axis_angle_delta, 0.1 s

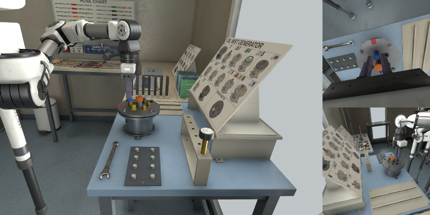R 554 81 1001, -1 0 -100, 22 98 0, 24. Camera 485 -579 1237, 26 88 -40, 96 -26 5

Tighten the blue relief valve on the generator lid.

position: 0.0 0.0 -0.9; rotation: 0.00 0.00 1.00 29.0
